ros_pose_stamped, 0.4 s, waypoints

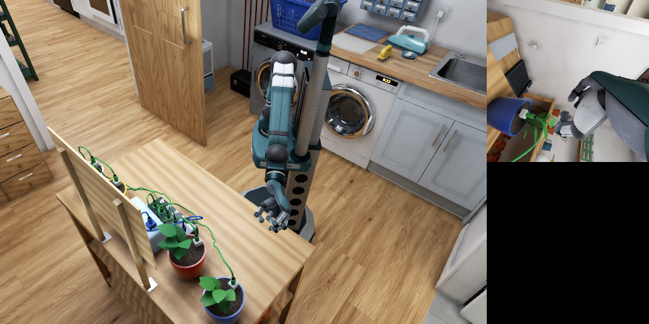R 109 679 247, 57 65 -50, -69 71 14, 14, tips 17 27 106, 17 68 108, 6 43 74. Base. Camera 170 1245 1038, 1 -73 -69, -100 -6 4
pose: {position: {x: 0.1092, y: 0.6792, z: 0.2465}, orientation: {x: -0.296, y: 0.815, z: 0.242, w: 0.436}}
gripper: {position: 0.0139}
thumb: {thumb_x: 0.0172, thumb_y: 0.0268, thumb_z: 0.1065}
index: {index_x: 0.0171, index_y: 0.0680, index_z: 0.1078}
middle: {middle_x: 0.0061, middle_y: 0.0434, middle_z: 0.0739}
base: {forward: 0.0000, left: 0.0000, turn_left: 0.000}

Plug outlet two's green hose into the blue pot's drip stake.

finished: true
